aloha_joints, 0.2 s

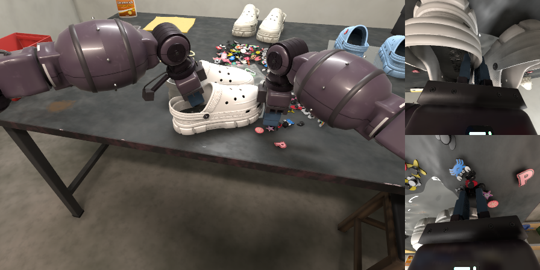R joints 101 33 -48 64 61 -97 -47, 849 -58 21, 0 0 -100, -100 -5 0, 17. L joints 101 60 -60 89 74 -69 -9, 841 150 62, 30 -22 -93, 85 50 16, 12. Torso joints 75. Camera 338 18 403, 72 16 -68, 22 -98 0
[1.756, 1.039, -1.050, 1.552, 1.283, -1.199, -0.158, 0.13, 1.770, 0.572, -0.839, 1.109, 1.070, -1.693, -0.826, 0.18, 0.075]

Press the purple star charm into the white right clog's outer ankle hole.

[1.757, 1.039, -1.052, 1.555, 1.274, -1.199, -0.154, 0.00, 1.768, 0.574, -0.838, 1.117, 1.070, -1.694, -0.822, 0.18, 0.075]
